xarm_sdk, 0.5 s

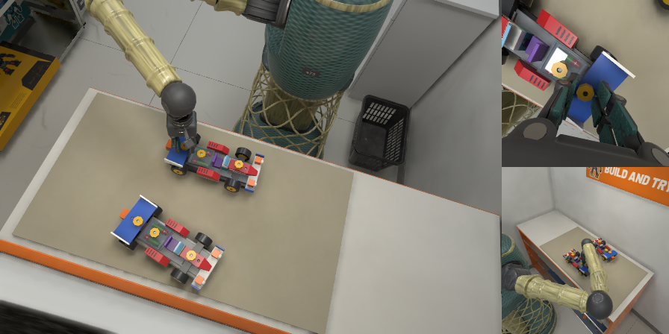R 560 -325 112, 2 0 -100, 32 -95 0, 33. Base. Camera 1020 -96 1083, -42 -1 -91, -26 96 11
arm.set_servo_cartesian([560.0, -324.6, 111.6, 179.9, -1.1, 18.4])
arm.set_gripper_position(250)
base.move(0.0, 0.0, 0.0)

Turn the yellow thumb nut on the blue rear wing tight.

arm.set_servo_cartesian([560.2, -324.2, 111.3, 179.6, -0.8, 20.3])
arm.set_gripper_position(0)
